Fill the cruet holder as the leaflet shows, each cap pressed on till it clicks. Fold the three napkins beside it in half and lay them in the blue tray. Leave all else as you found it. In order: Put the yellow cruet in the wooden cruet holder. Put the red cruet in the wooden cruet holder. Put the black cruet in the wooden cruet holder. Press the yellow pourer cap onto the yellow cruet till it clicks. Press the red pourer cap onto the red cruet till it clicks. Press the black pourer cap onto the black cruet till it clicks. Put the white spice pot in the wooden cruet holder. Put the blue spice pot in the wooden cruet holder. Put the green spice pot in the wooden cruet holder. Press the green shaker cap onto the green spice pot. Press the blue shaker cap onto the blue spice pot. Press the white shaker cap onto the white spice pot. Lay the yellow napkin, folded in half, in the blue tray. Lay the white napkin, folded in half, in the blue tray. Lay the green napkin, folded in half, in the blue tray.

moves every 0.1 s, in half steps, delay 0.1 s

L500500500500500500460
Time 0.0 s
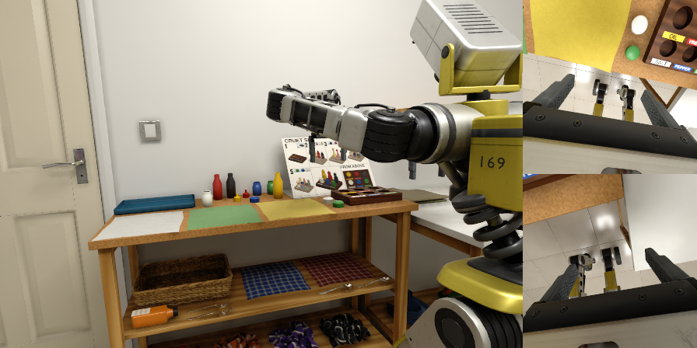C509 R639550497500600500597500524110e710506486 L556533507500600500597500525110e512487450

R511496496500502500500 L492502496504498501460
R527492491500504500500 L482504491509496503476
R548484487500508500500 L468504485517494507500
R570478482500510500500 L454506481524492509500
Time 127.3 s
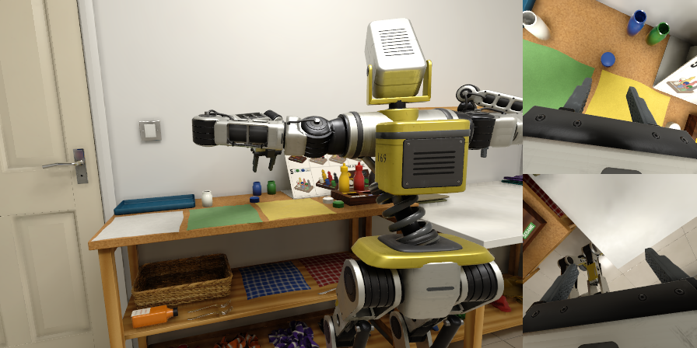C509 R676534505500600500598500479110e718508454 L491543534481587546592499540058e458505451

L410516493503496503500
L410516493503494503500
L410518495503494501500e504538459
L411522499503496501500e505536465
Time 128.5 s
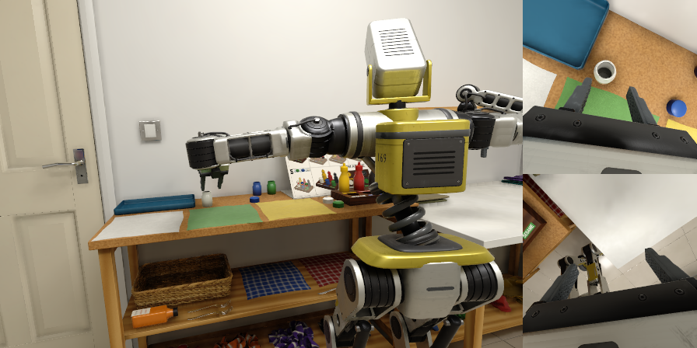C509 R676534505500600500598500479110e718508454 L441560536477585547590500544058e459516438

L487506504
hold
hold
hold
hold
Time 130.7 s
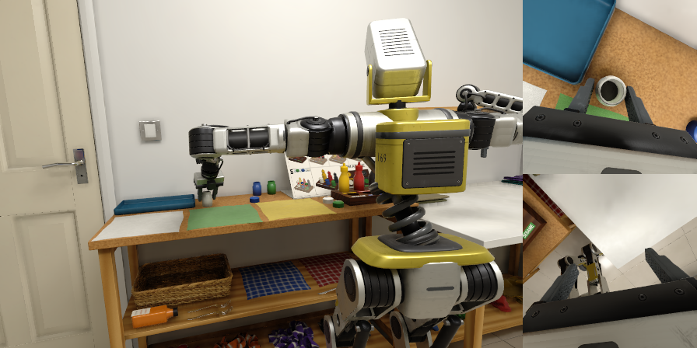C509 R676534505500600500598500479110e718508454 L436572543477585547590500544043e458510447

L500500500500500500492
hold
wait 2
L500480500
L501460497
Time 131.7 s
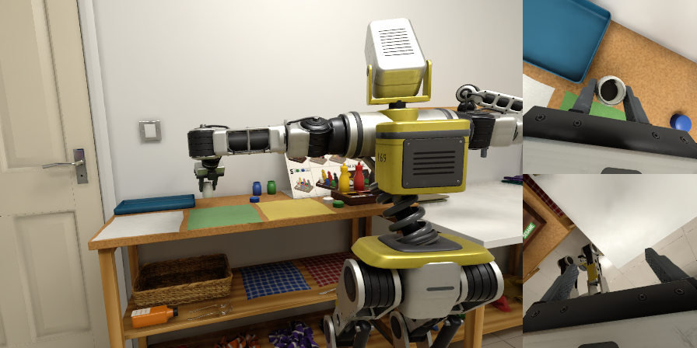C509 R676534505500600500598500479110e718508454 L440558542477585548590500544043e458511444

L588488506500504500500
L590494507499504498500
L593496508500504500500
L593496508500504500500
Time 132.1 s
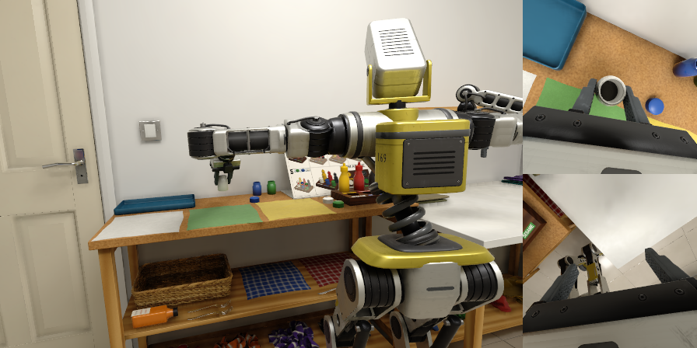C509 R676534505500600500598500479110e718508454 L458556544478585548591500542043e458509447

L592494506500504500500
L590494507499504498500
L590494507500506500500
L592494506
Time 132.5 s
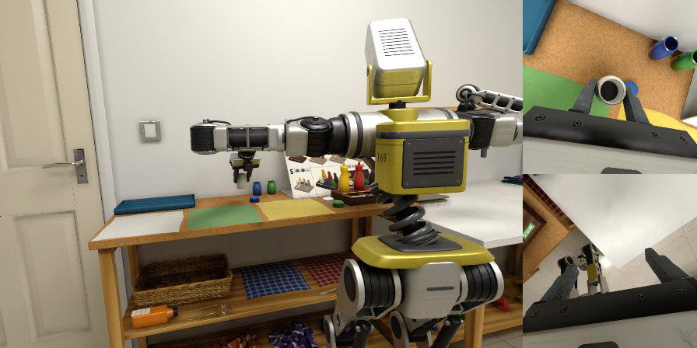C509 R676534505500600500598500479110e718508454 L478554545479585549592500539043e459506455

L592494506500504500500e510470551
L590494507499504498500
L590494507499504498500
L592496506500504500500
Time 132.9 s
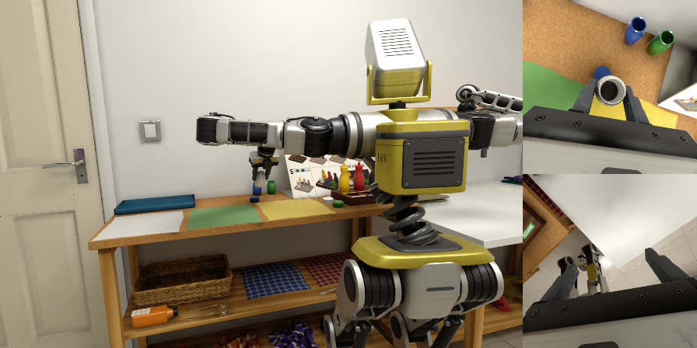C509 R676534505500600500598500479110e718508454 L497553547481585549593500536043e462500467

L592494504500504500500
L592494500500506500500e533470565
L591496494500506500500e539468563
L591498488
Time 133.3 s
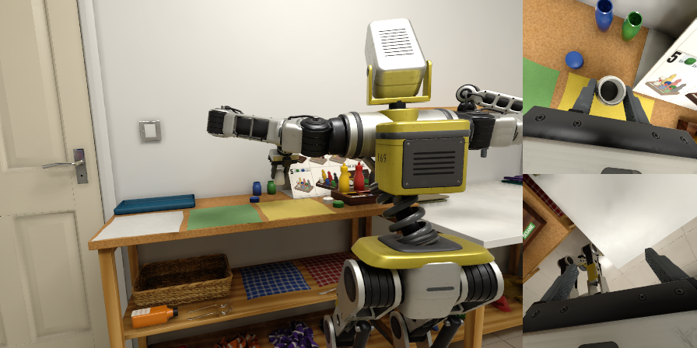C509 R676534505500600500598500479110e718508454 L517552548482585550594501533043e469493482

L591500482500504500500
L589500476500506500500
L585500471499506498500
L586500466499506498500
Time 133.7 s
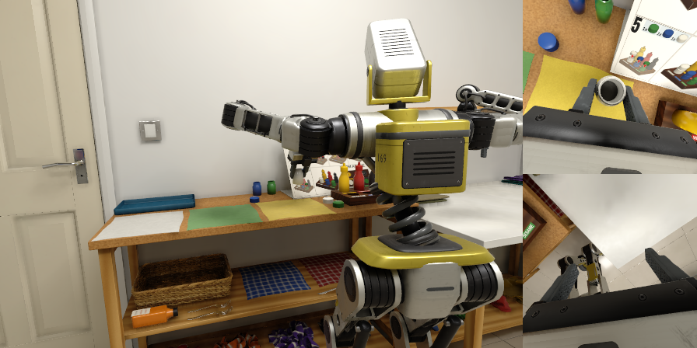C509 R676534505500600500598500479110e718508454 L536552543484585551595501530043e480490495

L586502466
L586502468500504500500e576480553
L587502470500506500500
L586502474500506500500
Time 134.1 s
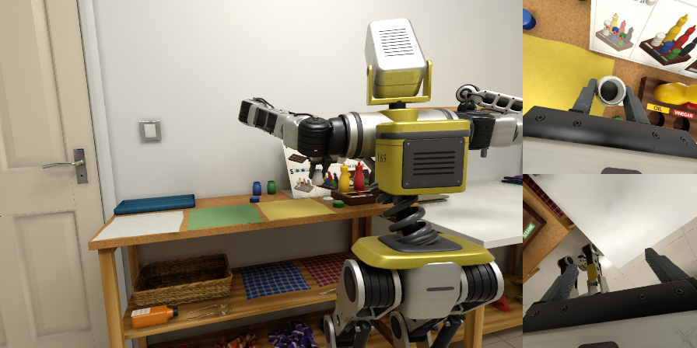C509 R676534505500600500598500479110e718508454 L553552537485585551596500527043e491487504

L587506485499504498500
L589508495
L590508505
L588512512
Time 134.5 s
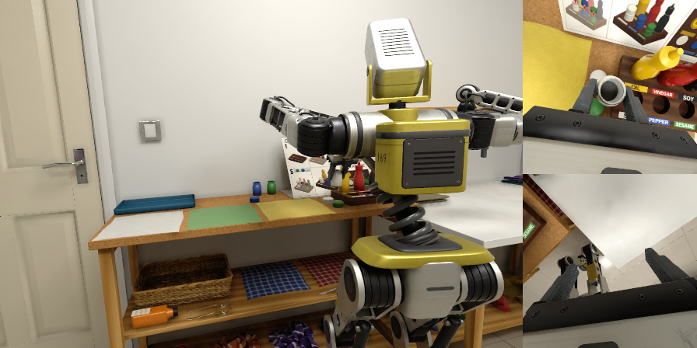C509 R676534505500600500598500479110e718508454 L574554534487585551597500525043e515487515

L567526512
L543538509
L518536505
L506528500
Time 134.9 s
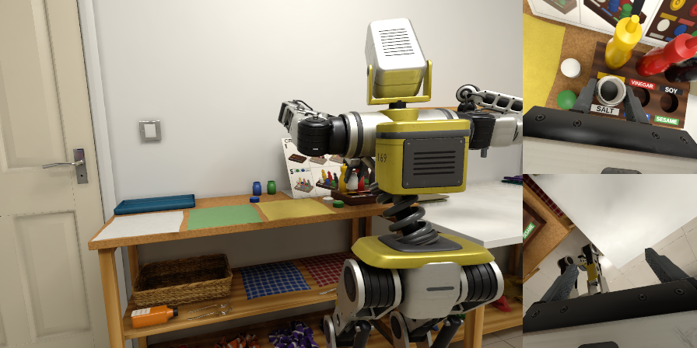C509 R676534505500600500598500479110e718508454 L587560536487585551597500525043e526491518

L500516500
hold
hold
hold
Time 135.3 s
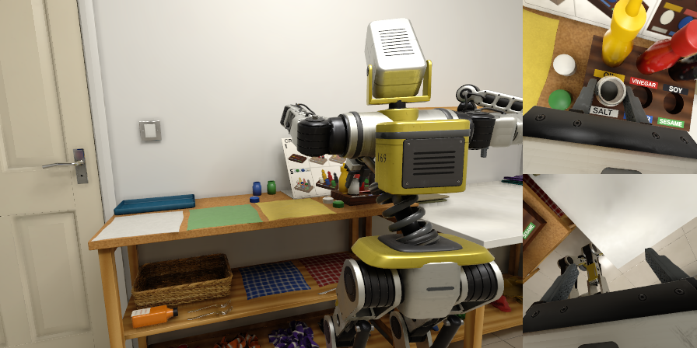C509 R676534505500600500598500479110e718508454 L587563536487585551597500524043e526492518

L500500500
L498502501
L498506501
L498510501
L500512500
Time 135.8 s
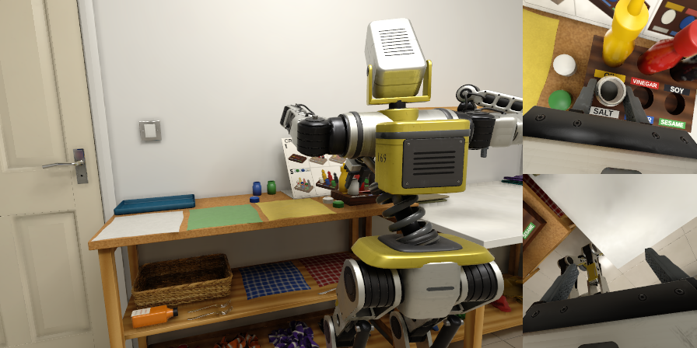C509 R676534505500600500598500479110e718508454 L587564537487585551597500524043e526493518

L500512500
L500512500
L500512500
L500510500
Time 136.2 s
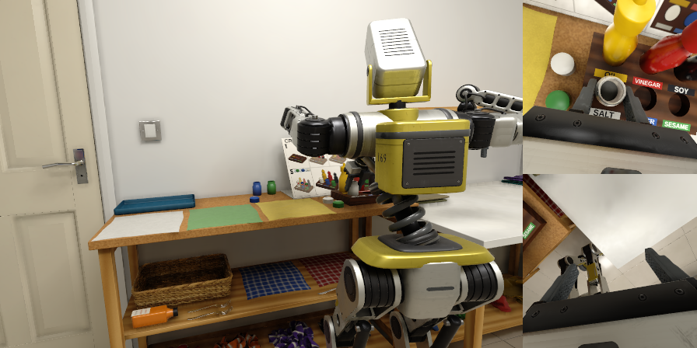C509 R676534505500600500598500479110e718508454 L587566537487585551597500524043e527494519

L500510500
L500510500
hold
L500504500
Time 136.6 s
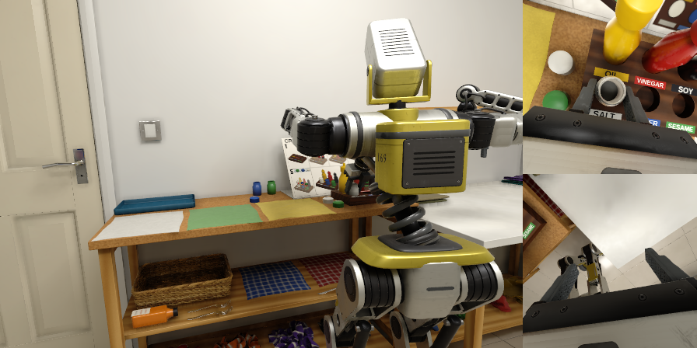C509 R676534505500600500598500479110e718508454 L587568537487585551597500524043e527496519

hold
hold
L500500500
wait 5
L500500500500500500512
hold
hold
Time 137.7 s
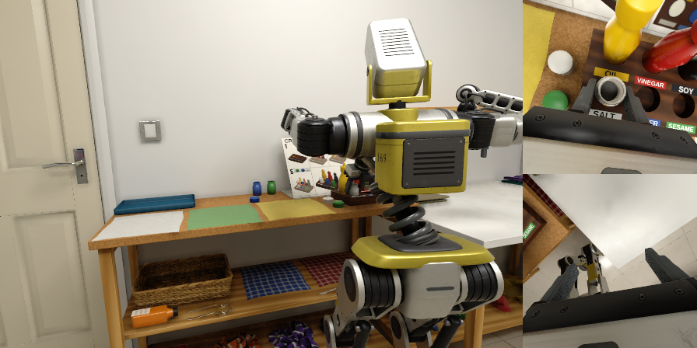C509 R676534505500600500598500479110e718508454 L587568537487585551597500524055e527496519

hold
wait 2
L501482496
L501460489
L501436485
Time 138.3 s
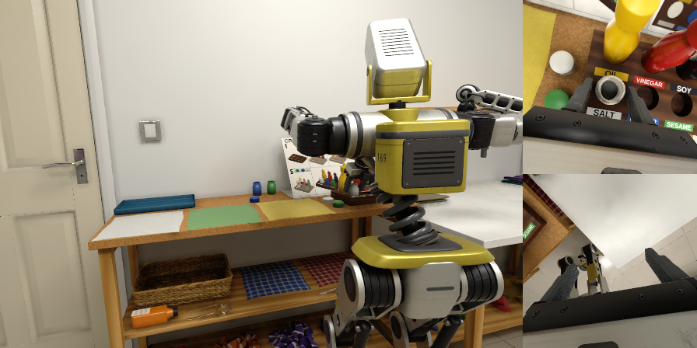C509 R676534505500600500598500479110e718508454 L587564536487585551597500524055e527493519

L493426483
L463442489
L429466495
L412482501
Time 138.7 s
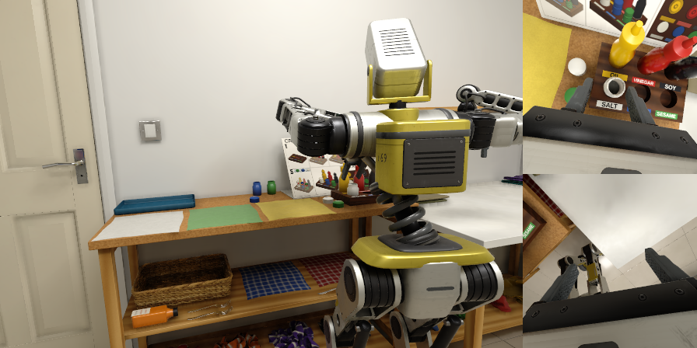C509 R676534505500600500598500479110e718508454 L582553533487585551597500524055e522487516

L411490505
L411494512
L411494516
L412494522
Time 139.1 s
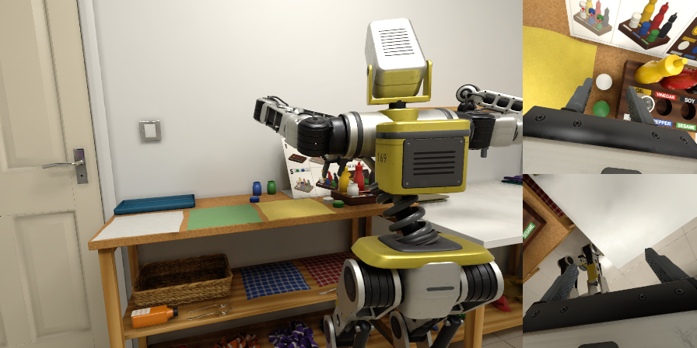C509 R676534505500600500598500479110e718508454 L562551535488585551597500524055e502486510

L414494527
L415496531
L416496533501500502500
L416496533e439512440
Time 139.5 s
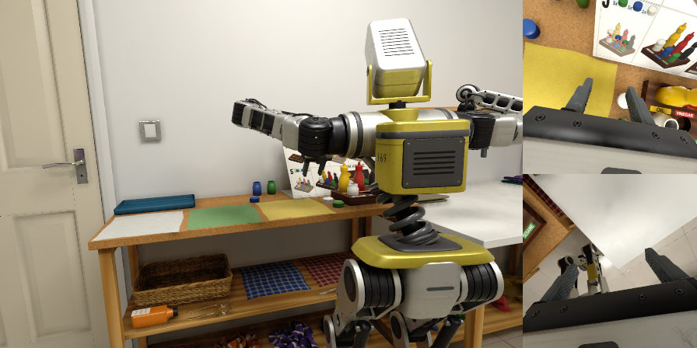C509 R676534505500600500598500479110e718508454 L542550541487585551597500524055e480490495

L416496533e445512440
L415496536
L417498535
L418500539
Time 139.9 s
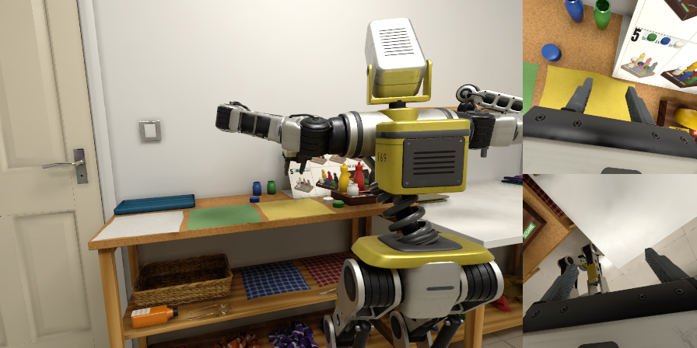C509 R676534505500600500598500479110e718507454 L526549548487585552597500524055e472492485

L422504544
L425510549
L429512552
L432516555
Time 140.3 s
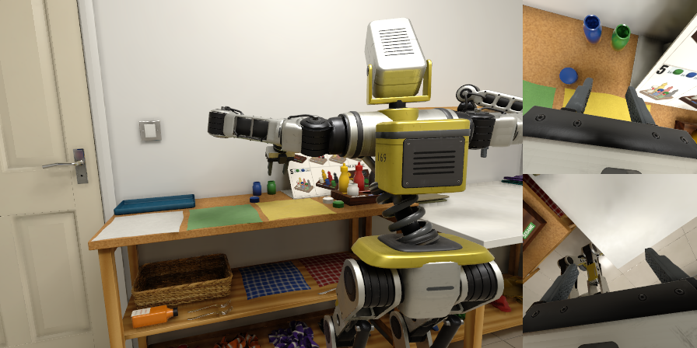C509 R676534505500600500598500479110e718507454 L507551558487585551597500524055e466497477

L435520559
L438524562e507504515
L445526564e512502524
L458528560e516504531
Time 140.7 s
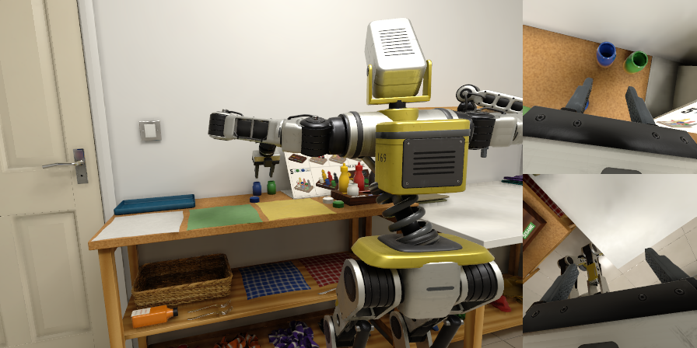C509 R676534505500600500598500479110e718507454 L494556572487585551597500524055e467499480

L474530550
L486526536
L493518525
hold
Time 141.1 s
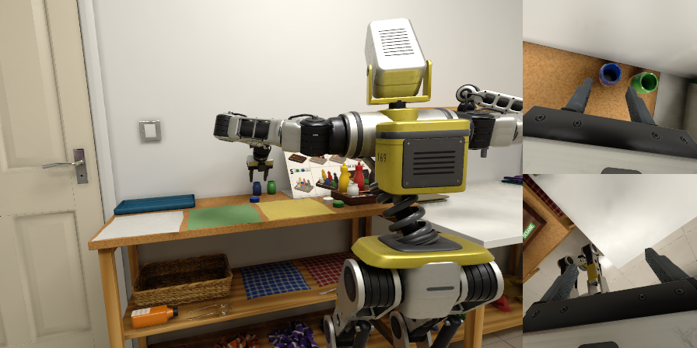C509 R676534505500600500598500479110e718508454 L489561580487585551597500524055e470500486

L501502504
hold
hold
L499506504
L499512509
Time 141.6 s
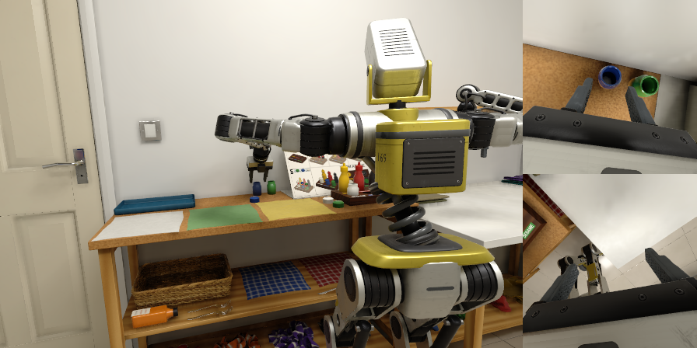C509 R676534505500600500598500479110e718508454 L489562581487585552597500524055e471501487

L496520514
L497526516
L495528516
L497528518
